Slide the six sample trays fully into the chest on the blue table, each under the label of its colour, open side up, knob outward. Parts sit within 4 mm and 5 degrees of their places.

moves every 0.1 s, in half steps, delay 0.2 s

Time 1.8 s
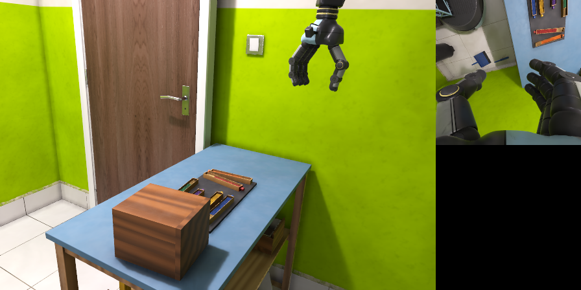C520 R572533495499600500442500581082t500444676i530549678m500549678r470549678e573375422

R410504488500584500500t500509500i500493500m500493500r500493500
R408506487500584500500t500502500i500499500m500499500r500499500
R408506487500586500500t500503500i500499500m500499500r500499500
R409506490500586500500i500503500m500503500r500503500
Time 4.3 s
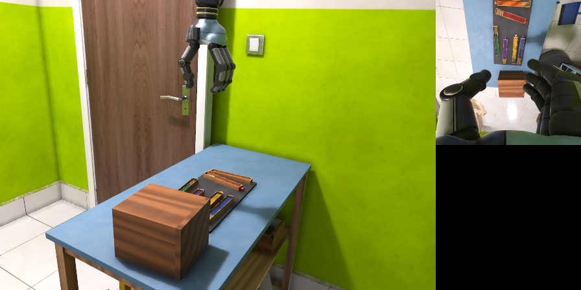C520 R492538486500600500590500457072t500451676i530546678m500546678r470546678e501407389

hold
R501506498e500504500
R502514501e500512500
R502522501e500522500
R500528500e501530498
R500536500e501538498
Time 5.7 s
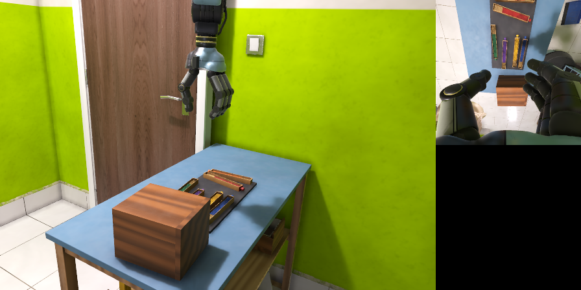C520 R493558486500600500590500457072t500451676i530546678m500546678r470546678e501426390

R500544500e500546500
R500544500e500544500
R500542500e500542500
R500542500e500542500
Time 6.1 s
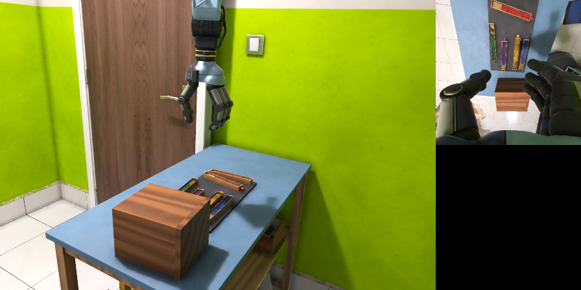C520 R492567486500600500590500457072t500451676i530546678m500546678r470546678e501436389

R500544500e500544500
R500544500e500544500
R500542500e500542500
R500538500e500540500
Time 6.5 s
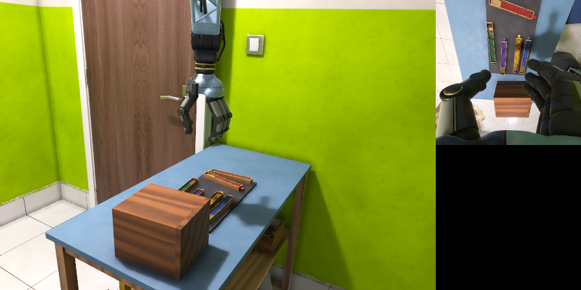C520 R492577486500600500590500457072t500451676i530546678m500546678r470546678e501445390

R502540501e501540498
R502544501e500544500
R500542500e500542500
R500540500e501540498
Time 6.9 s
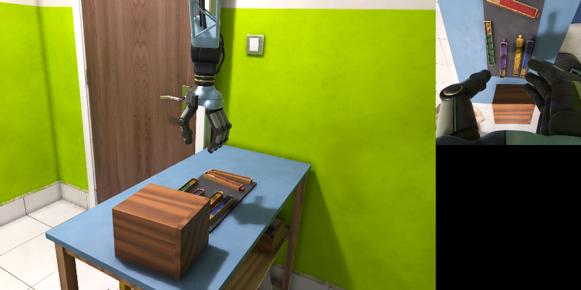C520 R493585486500600500590500457072t500451676i530546678m500546678r470546678e501453390

R500544500e500544500
R501544498e498544499
R500542500e500540500
R500540500e500540500
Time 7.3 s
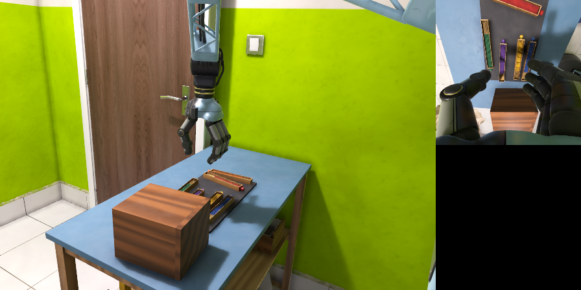C520 R493594486500600500590500457072t500451676i530546678m500546678r470546678e501462390

R500540500e500540500
R500538500e501538498
R500538500e501540498
R500544500e500544500
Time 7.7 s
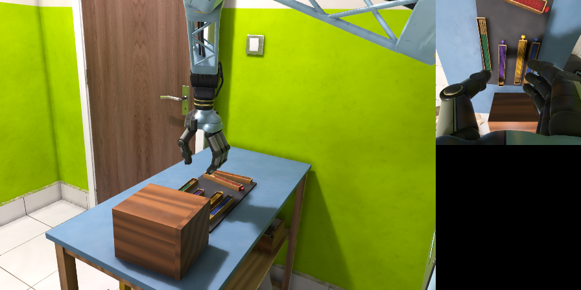C520 R492602486500600500590500457072t500451676i530546678m500546678r470546678e501470390

R500542500e500542500
R500542500e500542500
R501536498e501538498
R500532500e500536496
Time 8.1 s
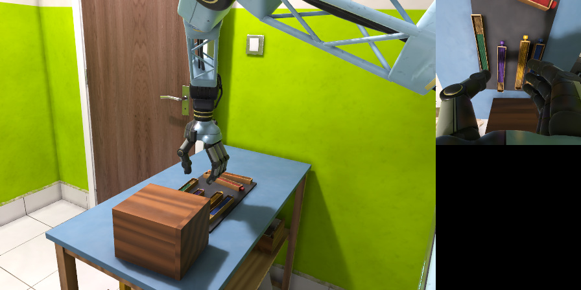C520 R493611486500600500590500457072t500451676i530546678m500546678r470546678e501479390

R500522500e500528496
R500512500
R500504500
hold
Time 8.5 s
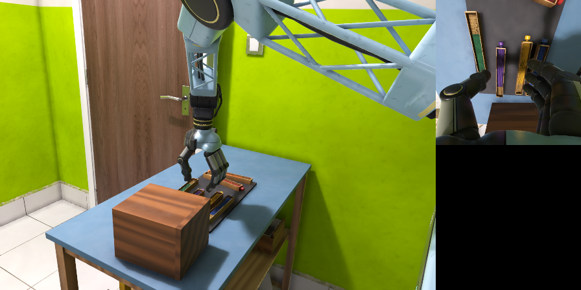C520 R493616486500600500590500457072t500451676i530546678m500546678r470546678e502485389

hold
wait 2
R499500502t500504500i500496500m500496500r500496500
R497502505t500507500i500493500m500493500r500493500
R493502510t500510500i500490500m500490500r500490500
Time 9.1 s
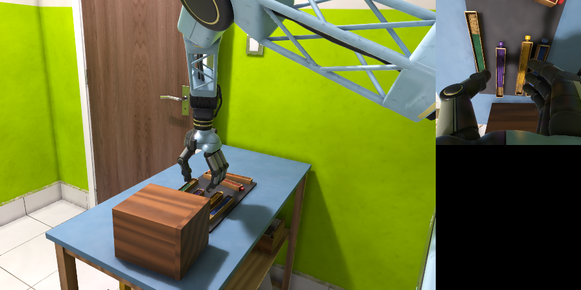C520 R492616486500600500590500457071t500451676i530546678m500546678r470546678e501485389

R490502515t500512500i500489500m500489500r500489500
R489500517500502500500t500512500i500488500m500488500r500488500
R488502519t500502500i500499500m500499500r500499500
R490502515500502500500t500510498i500495499m500495499r500495499
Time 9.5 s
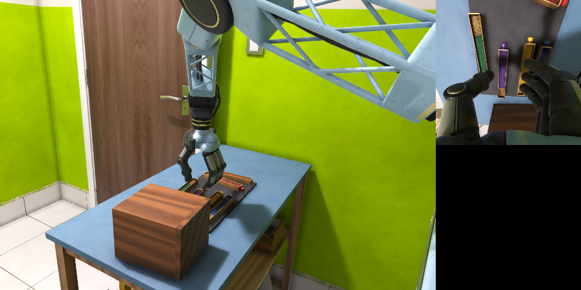C520 R491616488500600500590500457050t500462676i530535678m500535678r470535678e502487391

R492504512t500503500i500498500m500498500r500498500
R496510509502502501500t500505500i500495500m500495500r500495500
R497520505t500503499i500499500m500499500r500499500
R498528504t500511497i500495499m500495499r500495499
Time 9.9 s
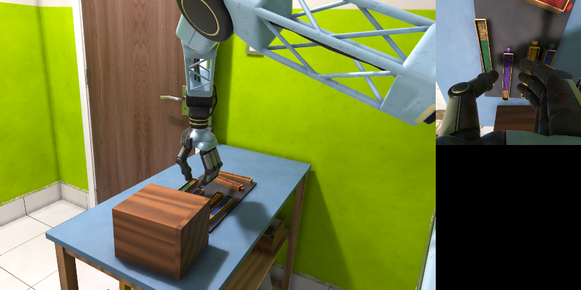C520 R489617491500600500590500456038t500469676i530530678m500530678r470530678e502490393

R500528500t500501500i500501500m500501500r500501500
R500516500t500504500i500497500m500497500r500497500
Rt500496502i500500501m500500501r500500501
R500500500t500497501
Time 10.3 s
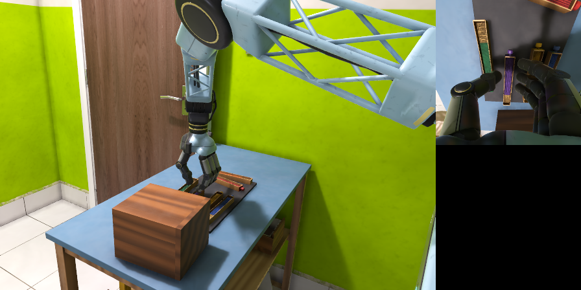C520 R489622492500600500589500455030t500474675i530527677m500527677r470527677e501493394

hold
hold
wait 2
R499506497
R499514497
